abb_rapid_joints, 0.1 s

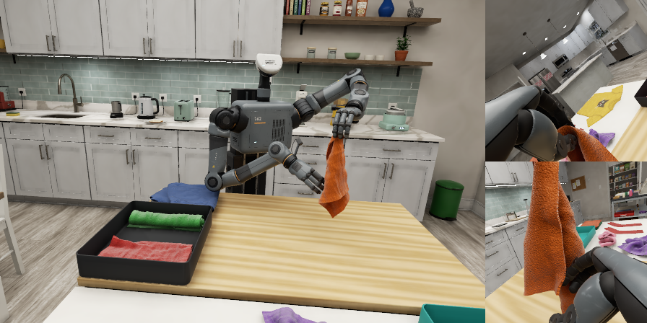R joints 3 12 -45 130 -15 -67 86, 487 45 978, 30 71 -64, 94 -33 8, 41, tips 17 18 123, 26 76 125, 6 75 125, -15 76 121. L joints 136 81 -135 123 32 9 80, 554 41 1186, 28 -41 -87, -49 72 -50, 1, tips 19 -42 122, 25 -60 125, 6 -58 125, -13 -54 121. Torso joints 639. Base. Camera 1382 -715 1388, -87 40 -28, 41 91 3
T_ROB_R: MoveAbsJ [3.3,11.7,-45.3,129.9,-15.4,-66.7,85.9], vmax, fine, tool0;
T_ROB_R: g_MoveTo 41.1;
T_ROB_R: Set_thumb [16.8,17.9,123.5];
T_ROB_R: Set_index [26.1,75.5,124.7];
T_ROB_R: Set_middle [5.6,75.5,124.7];
T_ROB_R: Set_ring [-15.2,75.7,121.0];
T_ROB_L: MoveAbsJ [136.1,81.3,-135.3,122.8,32.1,9.0,80.2], vmax, fine, tool0;
T_ROB_L: g_MoveTo 1.3;
T_ROB_L: Set_thumb [18.8,-41.6,121.7];
T_ROB_L: Set_index [24.7,-60.4,124.8];
T_ROB_L: Set_middle [5.6,-58.5,124.6];
T_ROB_L: Set_ring [-13.2,-53.9,120.7];
Set_torso [639.0];
Set_base [0.0,0.0,0.0];

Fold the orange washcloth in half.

T_ROB_R: Set_thumb [16.9,17.9,123.5];
T_ROB_R: Set_index [26.0,75.6,124.7];
T_ROB_R: Set_middle [5.6,75.1,125.1];
T_ROB_R: Set_ring [-15.2,75.5,120.9];
T_ROB_L: g_MoveTo 0.0;
T_ROB_L: Set_thumb [18.7,-53.4,117.5];
T_ROB_L: Set_index [23.7,-50.3,121.4];
T_ROB_L: Set_middle [5.6,-54.0,122.5];
T_ROB_L: Set_ring [-13.3,-53.8,120.7];
